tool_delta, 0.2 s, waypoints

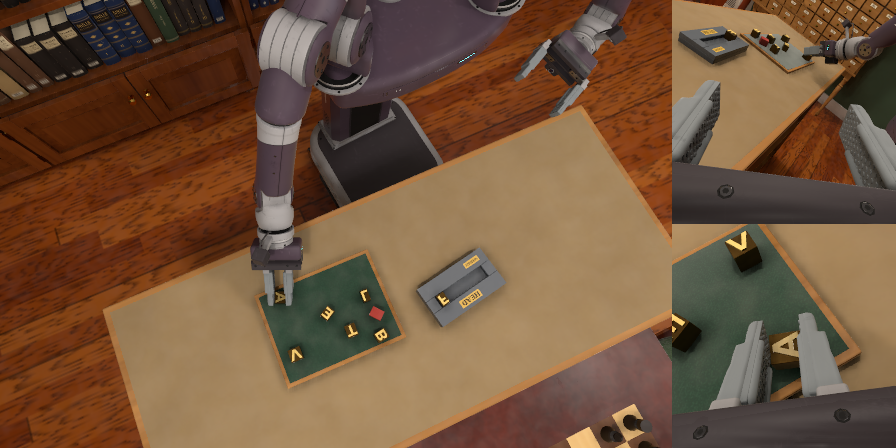R -123 918 107, 1 60 -80, -100 0 -1, 25. L 403 807 502, -64 8 -76, -74 -33 59, 94. Base. Camera 959, -1 96 27, 100 1 0

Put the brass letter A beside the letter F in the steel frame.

R501500499500500500476 L500500500500500500500 B500500500
